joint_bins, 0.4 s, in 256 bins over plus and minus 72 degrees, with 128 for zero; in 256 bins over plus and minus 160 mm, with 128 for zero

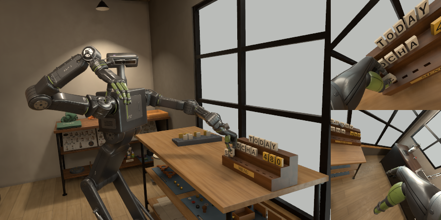R joints 44 109 2 118 111 -89 27, 304 -388 465, 0 0 -100, 100 0 0, 96, tips 15 -12 123, 21 106 124, 4 106 125, -13 107 122, -28 104 102. L joints 75 21 -85 69 37 -92 101, 630 194 114, 5 5 -100, -61 -79 -7, 1, tips 16 -35 124, 16 -57 125, 7 -45 63, -10 -43 56, -22 -42 51. Torso joints 452. Base. Camera 956 -1159 566, -48 86 -15, 88 48 -6

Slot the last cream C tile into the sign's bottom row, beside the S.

128 128 128 128 128 128 128 255 128 128 128 128 128 128 128 128 128 128 128 128 128 128 128 127 131 128 131 128 131 125 0 128 128 128 128 128 128 128 128 128 128 128 128 128 128 128 128 128 128 128
